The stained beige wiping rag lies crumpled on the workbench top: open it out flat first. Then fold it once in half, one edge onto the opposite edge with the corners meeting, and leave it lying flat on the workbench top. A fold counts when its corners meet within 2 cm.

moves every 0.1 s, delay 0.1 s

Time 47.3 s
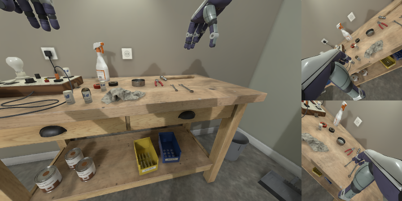C524 R539486347500600500464500593093t515490622i521603619m504605623r487605619l472601598e600493293 L452479298500600500536500407093t515510622i521397619m504395623r487394619l472398598e402470231

hold
R500500500500500501500t500504500i500497501m500496500r500496500l500498501 L501501502500501500500t500496500i500503501m500504500r500504500l500502501
R500502501500500502500t500507500i500494502m500493500r500493500l500495503 L504504507500504500500t500493500i500506502m500507500r500507500l500505503
R499504502499501503500t500510500i500491503m500490500r500490500l500493504 L508510514500508501500t500490500i500509503m500510500r500510500l500507504
R498507503498502505500t500511500i500490503m500489500r500490500l500494503 L511515522500512501500t500489500i500510503m500511500r500511500l500506503
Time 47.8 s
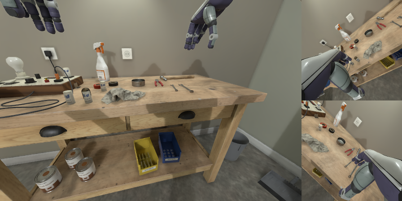C524 R539486347498600500464500593090t515495622i521599620m504600623r488600620l472598600e601494294 L453481300500600500532500405090t515505622i521401620m504400623r488400620l472402600e402471232

R498508504498502507500t500511500i500489502m500489500r500489500l501493503 L513518527500515500500t500489500i500511502m500511500r500511500l501507503
R499509505498501507500t500511500i500489501m500489500r500489500l501492503 L514519529501516500500t500489500i500511501m500511500r500511500l501508503
R499509505498501507500t500510500i500489501m500489500r500489500l501491503 L515520529501516501500t500490500i500511501m500511500r500511500l501509503
R498510504498502508500t500507500i500490500m500489500r500489500l500490503 L515520530501516501500t500493500i500510500m500511500r500511500l500510503
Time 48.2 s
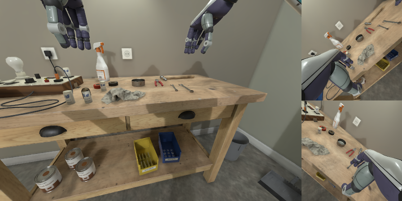C524 R538490349489599497466499594063t515508622i521586623m504586623r488586620l472589604e603497294 L459489312499600500510500401063t515492622i521414623m504414623r488414620l472411604e402476241

R498510504498502508500t500506500i500489500m500489500r500489500l500491502 L515521530501516501500t500494500i500510500m500511500r500511500l500509502e504513520
R498509505498502507500t500505500m500495500r500495500l500491502 L515521530501516501500t500495500i500509500m500505500r500505500l500509502
R498508505498502507500t500506500i500497500m500495500r500495500l500497501 L515520529501517500500t500494500i500504500m500505500r500505500l500503501
R498510505497502508500t500507500i500498500l500498500 L515520530500517500500t500493500i500503500m500503500l500502500
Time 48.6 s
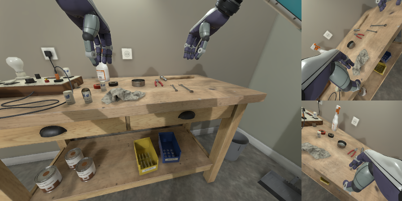C524 R536494351477597494470499595044t515516622i521574623m504576623r488576620l472578607e605501293 L465498326497600501486501401043t515484622i521426623m504425623r488424620l472422607e404482250

R498510504498501508500t500499500i500497500l500498500 L514520530500516501500t500501500i500503500m500502500l500503500
R499509504498502507500t500504498i500494499m500496499 L515520529501516501500t500497498i500505499m500503499
R498509504498502507500t500499500i500499500m500499500 L515520529501516500500t500501500i500501500m500501500
R498509505498502508500t500503500i500502500 L514520530501516500500t500497500i500499500
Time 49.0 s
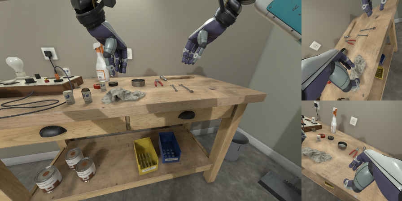C524 R535499353467594491472499596036t515520622i521570623m504572623r488573620l472576607e608506293 L472507339497600502461501408036t515480621i521430623m504428623r488427620l472425607e409490261

R498510505498502508500t500503500i500501500m500501500 L515520530501516501500t500498500i500499500
R498510504498501507500t501509498i500496499m500498499 L515520529501516501500t500491498i500503499m500502499e522514521
R498510504498501507500t500501500i500501500m500501500 L515520529501516501500t500499500i500499500m499500500
R498509504498502507500 L514520530501516501500t500500501m500499500
